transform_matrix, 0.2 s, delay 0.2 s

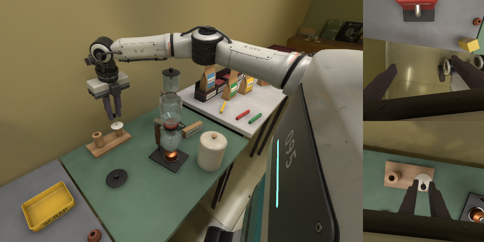R 665 -227 123, 15 -4 -99, -28 -96 0, 24. L 387 346 245, 0 0 -100, 0 -100 0, 128. Base. Camera 203 157 523, 32 -73 -61, -90 -43 4
right matrix: 0.949 -0.280 0.147 0.665 -0.276 -0.960 -0.044 -0.227 0.153 0.001 -0.988 0.123; gripper: 0.024
left matrix: 1.000 0.000 -0.001 0.387 0.000 -1.000 0.001 0.346 -0.001 -0.001 -1.000 0.245; gripper: 0.128
base: 0.000 0.000 0.000

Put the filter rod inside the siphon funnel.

right matrix: 0.948 -0.280 0.149 0.666 -0.276 -0.960 -0.044 -0.227 0.155 0.000 -0.988 0.121; gripper: 0.000
